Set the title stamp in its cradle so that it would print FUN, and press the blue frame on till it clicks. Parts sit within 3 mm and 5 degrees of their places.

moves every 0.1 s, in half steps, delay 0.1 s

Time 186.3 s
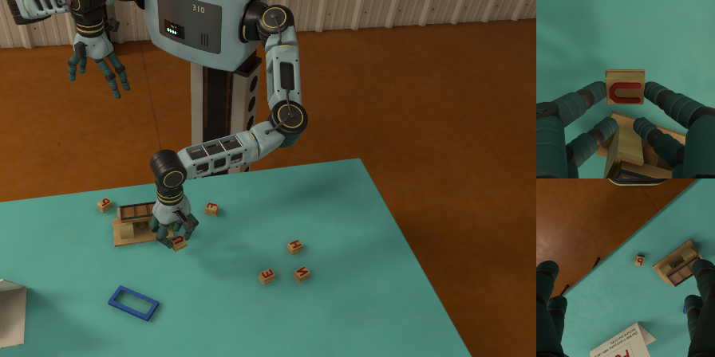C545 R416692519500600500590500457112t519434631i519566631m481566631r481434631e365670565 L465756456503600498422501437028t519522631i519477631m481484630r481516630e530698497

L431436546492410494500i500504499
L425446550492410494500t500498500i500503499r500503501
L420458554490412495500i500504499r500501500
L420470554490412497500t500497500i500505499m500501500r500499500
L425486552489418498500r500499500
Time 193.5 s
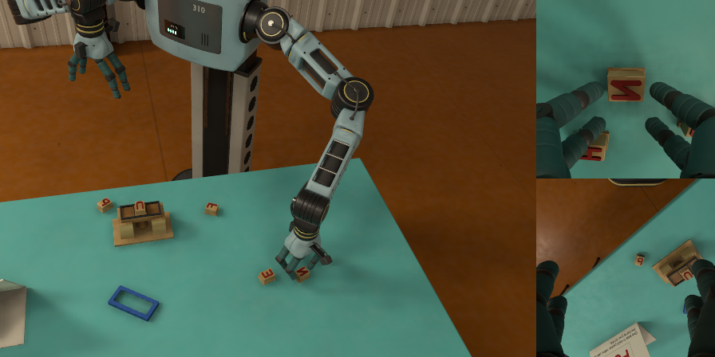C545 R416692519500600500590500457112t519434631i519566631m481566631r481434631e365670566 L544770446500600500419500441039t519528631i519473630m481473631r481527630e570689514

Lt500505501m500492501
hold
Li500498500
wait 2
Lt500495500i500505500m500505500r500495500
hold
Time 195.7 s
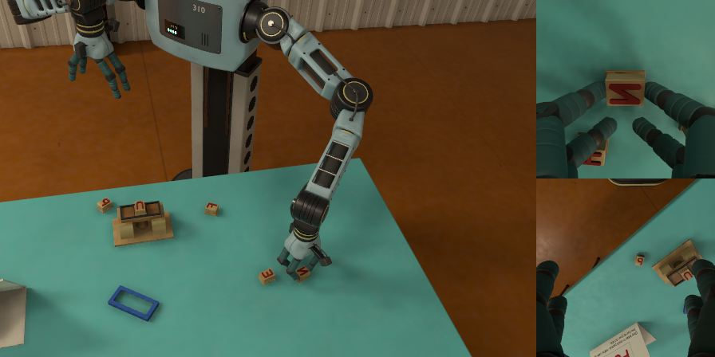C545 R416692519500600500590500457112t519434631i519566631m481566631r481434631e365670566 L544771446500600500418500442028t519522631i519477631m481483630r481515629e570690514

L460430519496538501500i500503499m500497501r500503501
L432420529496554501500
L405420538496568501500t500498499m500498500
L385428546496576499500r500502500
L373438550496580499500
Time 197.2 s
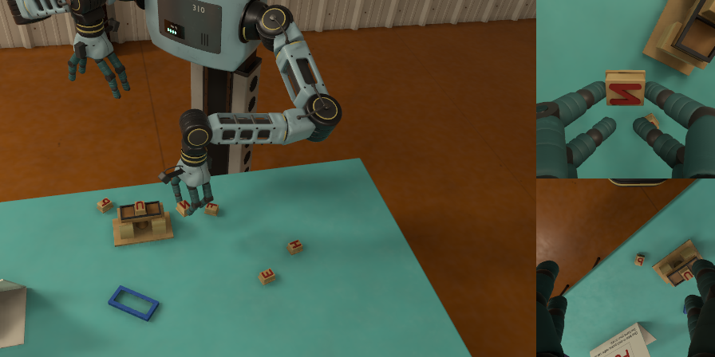C545 R416692519500600500590500457112t519434631i519566631m481566631r481434631e365670565 L475743470495599490436505577028t519522631i519477631m481483629r481515630e550694501

L405508538492558496500m500497501
L434514528493542498500i500503499
L462514518496526499500
Lt500498499r500501500
Lm500499500
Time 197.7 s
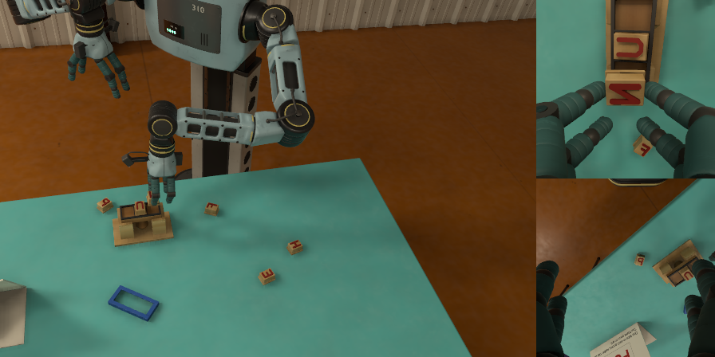C545 R415692519500600500590500457112t519434631i519566631m481566631r481434631e365670565 L455745477494599487473510596029t519522631i519477631m481480631r481519630e534697498

L501500502501502502500
hold
Lt500497500i500506499m500502500r500498500
Lt500495499i500508498m500505499r500496499
L500506500r500495499
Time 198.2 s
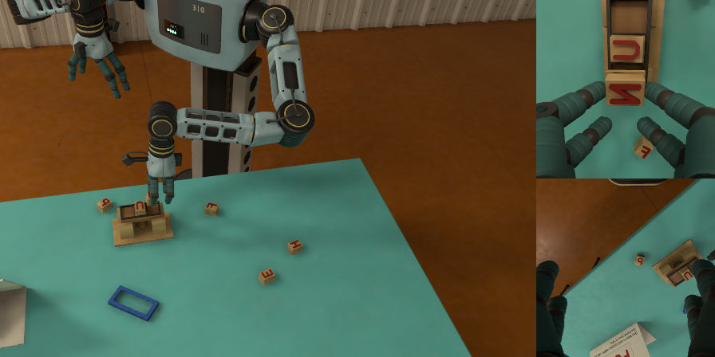C545 R416692519500600500590500457112t519434631i519566631m481566631r481434631e365670566 L455746478493599488474510596029t519522631i519477631m481480631r481518630e534697498

L500522500t500496499i500506499m500502500r500498500
L500532500t500497499i500505499m500499500r500501500
L501532502i500504499m500498500
L501524504t500498500m500497501r500503501
L502514506i500504499
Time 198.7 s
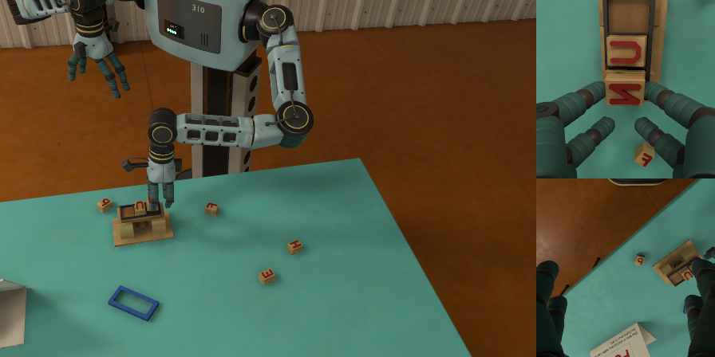C545 R416692519500600500590500457112t519434631i519566631m481566631r481434631e365670566 L455751477493599488474510596028t519522631i519477631m481482630r481517630e534699498

L501506504504498499500r500502501
L501504502511498494500t500498499i500503499m500498500
L497504497515500488500
L496504495517500488500r500501500
L495502498513500489500
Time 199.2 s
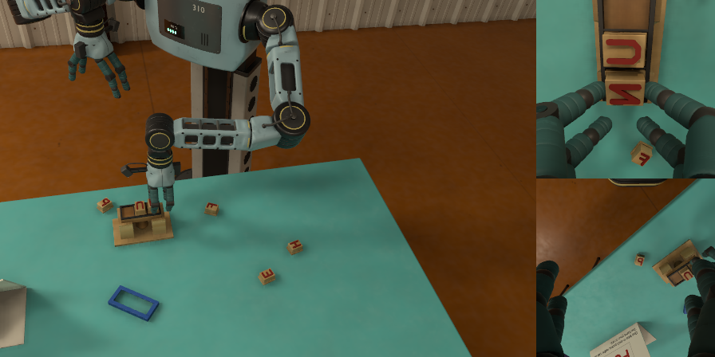C545 R416692519500600500590500457112t519434631i519566631m481566631r481434631e365670565 L455752477496600493474506596029t519522631i519477631m481479631r481519631e532699498

L497500499508500493500r500501500
Li500504499m500501500r500499500
L501498502t500497499i500506498m500503499r500498499
Lt500496499i500507498m500504499r500497499
hold
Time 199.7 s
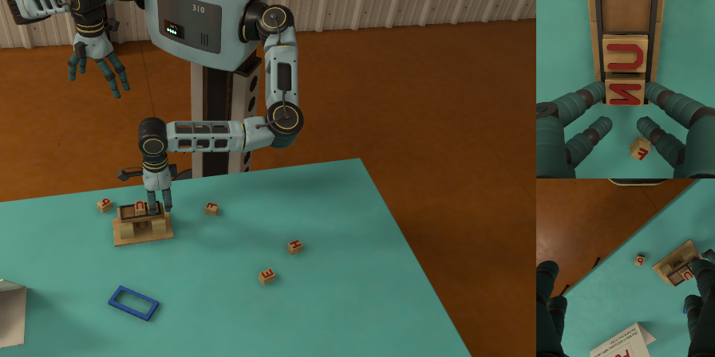C545 R416692519500600500590500457112t519434631i519566631m481566631r481434631e365670565 L454753477501600499474501597028t519522631i519477631m481480630r481518631e528699498

L501498502t500498500i500503500m500501500r500499500
L501496502t500501500i500499500m500498501r500501501
L501492502t500502500i500497500m500495501r500504501
L501486502t500504500i500496500m500493501r500506501
L501476502t500510500i500490500m500488500r500514500
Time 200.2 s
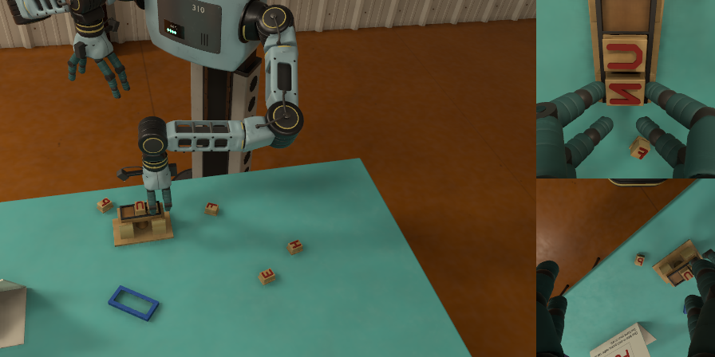C545 R416692519500600500590500457112t519434631i519566631m481566631r481434631e365670566 L454752477501600499474501597032t519523631i519475631m481479631r481519631e528699498

L501464502t500519500i500482500m500479500r500523500
L512460509500496500500
L532466518500486500500
L559482534500472500500
L581498548500458500500
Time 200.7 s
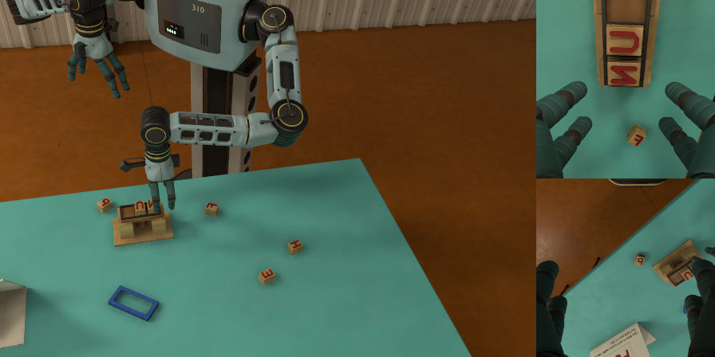C545 R415692519500600500590500457112t519434631i519566631m481566631r481434631e365670566 L457746479501600499470501595068t519542631i519458631m481459631r481541631e530697497

L595514557501442502500
L600526560503428501500
L600538560502418499500
L595548557502414499500
L584558551502416499500
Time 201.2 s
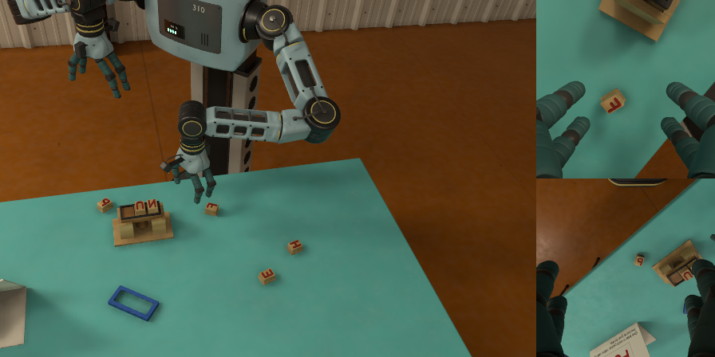C545 R416692519500600500590500457112t519434631i519566631m481566631r481434631e365670566 L477750491500600499429501571069t519543631i519457631m481458631r481542631e550698503

L568562542502424499500
L546558528502438499500
L528548518502454499500
L512532509500470500500
L504518505500484500500
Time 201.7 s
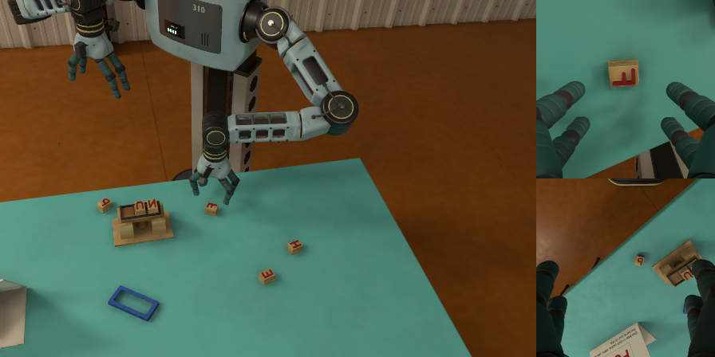C545 R416692519500600500590500457112t519434631i519566631m481566631r481434631e365670566 L488762498500600500404500529069t519543631i519457631m481458631r481542631e563698511

hold
hold
hold
L498518501t500494500i500506500m500506500r500494500
L497536499t500488500i500512500m500512500r500488500
L498544501t500488500i500512500m500512500r500488500
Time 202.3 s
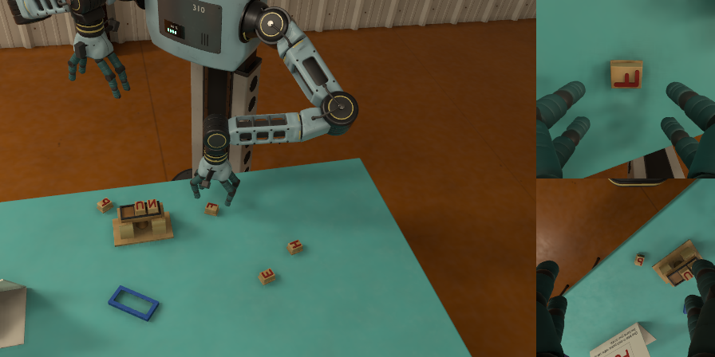C545 R416692519500600500590500457112t519434631i519566631m481566631r481434631e365670565 L488764498500600500403500525068t519542631i519458631m481458631r481542631e563699512

L501536502t500488500i500512500m500512500r500488500
L501522502t500489500i500512500m500512500r500488500
L501510502t500496499i500506499m500506499r500494499
Lt500487496i500520494m500520494r500480494
Lt500497499i500505499m500504499r500495499
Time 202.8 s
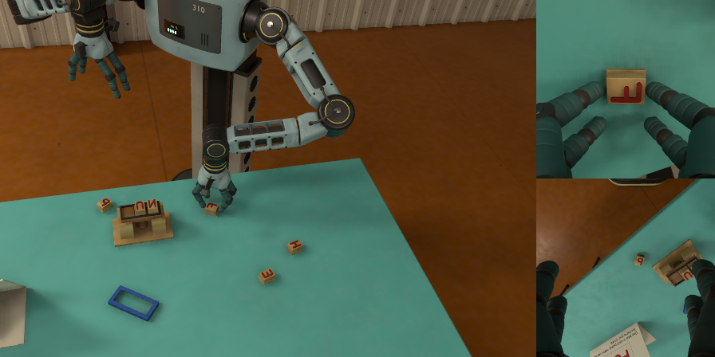C545 R416692519500600500590500457112t519434631i519566631m481566631r481434631e365670565 L488771497500600500403500525033t519524631i519475631m481475631r481525631e562701512

Lt500487496i500518494m500517494r500482494
Lt500478492i500531486m500525488r500475488
Lt500477491i500534483m500527486r500473486
L501496502t500481493i500530487m500513494r500487494
L501484502t500487496i500522492m500503499r500496499
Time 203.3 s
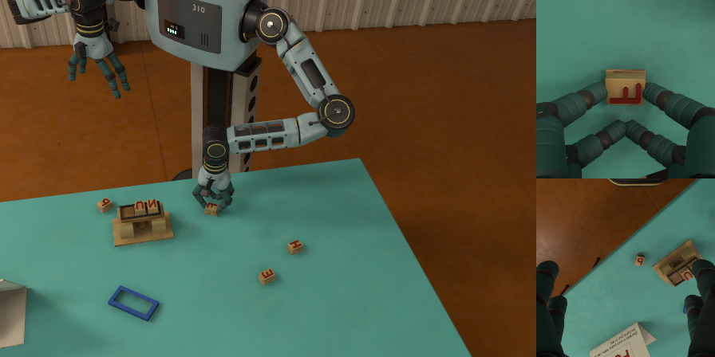C545 R416692519500600500590500457112t519434631i519566631m481566631r481434631e365670565 L488771497500600500403500525025t519520630i519479630m481495624r481505625e562701512

L501466502t500490498i500516495m500498502r500502501
L499440503t500493499i500512497m500495503r500505503
L499416503t500495499i500509498m500493503r500507503
L499394503t500496500i500507499m500492503r500508503
L499382503t500497499i500505499m500492502r500508502
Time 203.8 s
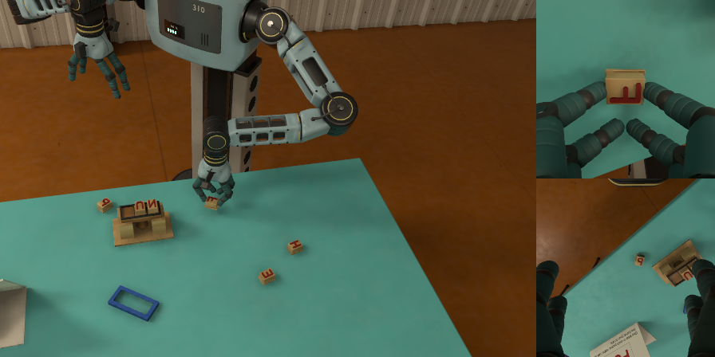C545 R416692519500600500590500457112t519434631i519566631m481566631r481434631e365670565 L488763497500600500403500525027t519521631i519478631m481490627r481509628e563698512

L501386502t500498500i500504499m500493502r500507502
L501398502
L501422502t500498500i500503499m500496501r500504501
L500444500t500498500
L500470500i500502500
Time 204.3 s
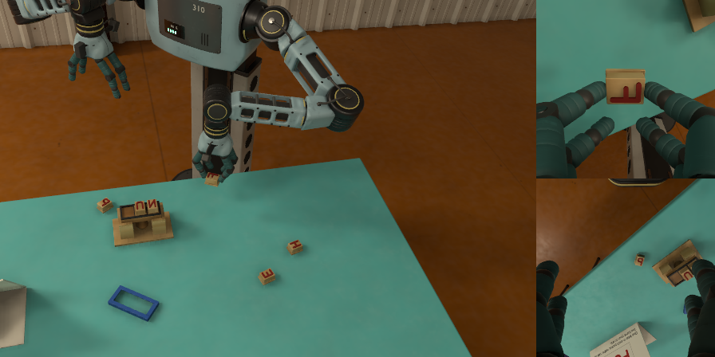C545 R416692519500600500590500457112t519434631i519566631m481566631r481434631e365670565 L488742497500600499403500525029t519522631i519477631m481482630r481518630e564692509

hold
L499496503r500501500
Lt500499499m500499500
hold
Lr500501500 B501500499
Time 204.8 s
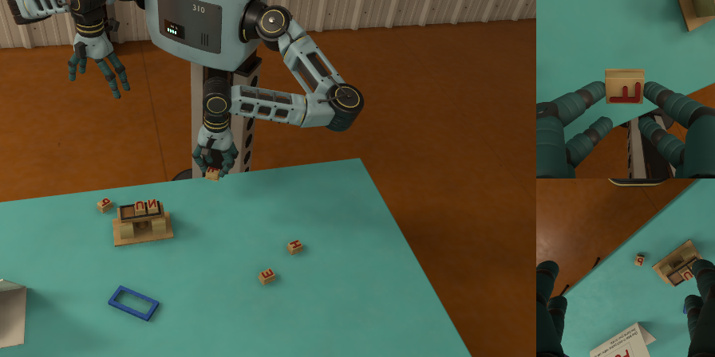C545 R416692519500600500590500457112t519434631i519566631m481566631r481434631e365670565 L488736497500600500403500525029t519522631i519476631m481480630r481520630e563691508

Lt500497499i500506498m500502499r500498499 B505501490
Lt500493498i500511496m500508498r500492498 B514503475
Lt500491498i500516495m500512497r500488497 B524505457
Lt500490497m500511497r500489497 B532506443
Lt500492498i500513497m500505499r500495499 B536506434
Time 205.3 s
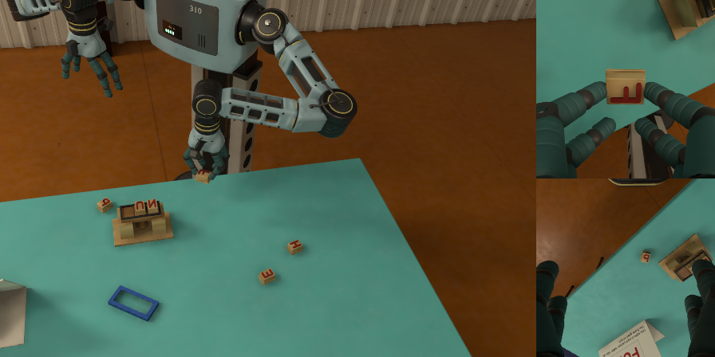C545 R410692519500600500587500451112t519434631i519566631m481566631r481434631e361670568 L480736492500600500405500531027t519521631i519478631m481485629r481515629e555691498

Lt500494499i500509498m500498501r500502501 B538506432
Lt500496499i500507498m500494502r500506502 B535506436
Lt500497499i500505498m500493502r500507502 B530505446
Li500504499m500493502r500507502 B522504461
Lt500498499i500503499 B512502478
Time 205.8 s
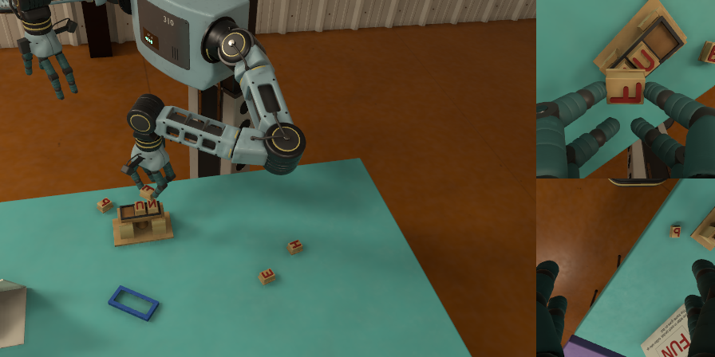C545 R387692518500600501575500434112t519434631i519566631m481566631r481434631e351670578 L451737477500600500414500550028t519522631i519478631m481487629r481513629e524691465

Lt500498500m500496501r500504501
hold
Lt500497500i500507499m500501500r500499500
Lt500496499m500502499r500498499
Li500506499
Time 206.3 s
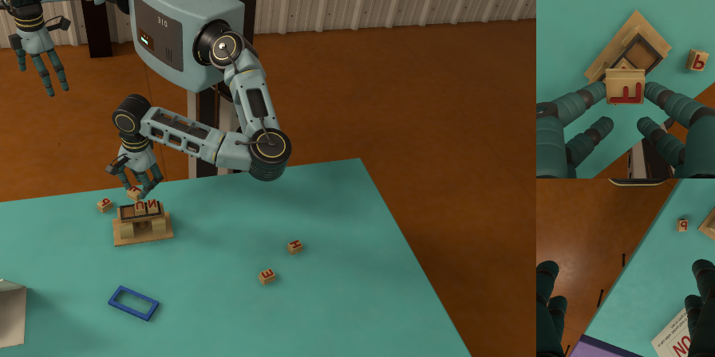C545 R383692519500600500571500430112t519434631i519566631m481566631r481434631e349670580 L444736475500600500417500555029t519522631i519477631m481481630r481519630e518691461

Li500505499m500500499r500499500
Lt500497499i500504499m500498500r500501500
Lt500498500i500503499m500498501r500502501
Lm500498501r500503501
Lr500502501
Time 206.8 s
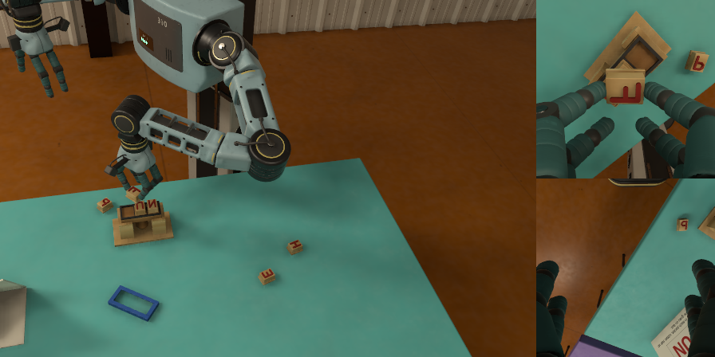C545 R382692519500600500571500430112t519434631i519566631m481566631r481434631e349670580 L444736475500600500417500555029t519522631i519477631m481481630r481518630e518691461

Lr500501500
hold
L501498502500498500500i500503499m500499500r500501500
L498498501500490500500
L494498500499476498500
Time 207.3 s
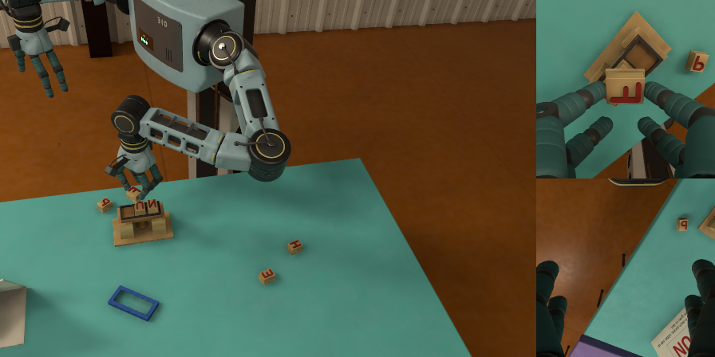C545 R382692519500600500571500430112t519434631i519566631m481566631r481434631e349670580 L444736475500600500416500555029t519522631i519477631m481480630r481520631e518691461

L487498498497458499500t500498499
L482498498497440497500i500502500
L479498495495422498500r500501500
L477498495495410498500t500497499i500505499m500502500r500499500
L475500494495404498500t500496499i500509498m500505499r500495499e463512496
